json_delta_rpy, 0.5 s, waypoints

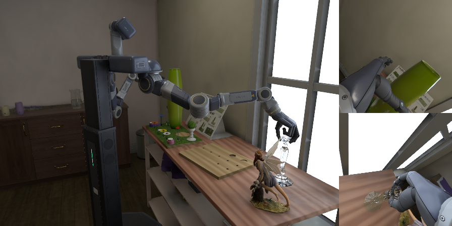R 382 -811 218, 0 0 -100, 25 -97 0, 30, tips 15 24 124, 24 69 125, 6 69 125, -10 40 63, -21 39 57. L 580 210 404, 44 -86 -26, -89 -45 -3, 96, tips 16 28 113, 21 -122 114, 4 -123 115, -13 -122 112, -29 -119 90. Base. Camera -775 -1165 638, 70 67 -25, 69 -73 -2

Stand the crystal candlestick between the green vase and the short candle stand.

{"right": {"position": {"x": 0.8, "y": 0.2, "z": 27.9}, "rotation": {"roll": 0.0, "pitch": -0.4, "yaw": 0.2}, "grip": 0.16, "thumb": {"thumb_x": 1.8, "thumb_y": 17.6, "thumb_z": -4.5}, "index": {"index_x": -1.1, "index_y": -9.0, "index_z": -2.5}, "middle": {"middle_x": -0.1, "middle_y": -10.1, "middle_z": -3.1}, "ring": {"ring_x": 0.2, "ring_y": 0.9, "ring_z": -5.2}, "little": {"little_x": 0.3, "little_y": 0.1, "little_z": -3.6}}, "left": {"position": {"x": -0.3, "y": 1.3, "z": -0.1}, "rotation": {"roll": -0.1, "pitch": 0.0, "yaw": 0.0}, "thumb": {"thumb_x": -0.1, "thumb_y": 0.0, "thumb_z": 0.0}, "index": {"index_x": 0.1, "index_y": -0.4, "index_z": 0.1}, "middle": {"middle_x": 0.0, "middle_y": -0.1, "middle_z": -0.1}, "ring": {"ring_x": 0.1, "ring_y": -0.1, "ring_z": -0.1}, "little": {"little_x": 0.2, "little_y": -0.8, "little_z": -0.8}}, "base": {"forward": -0.2, "left": -0.5, "turn_left": 0.0}}
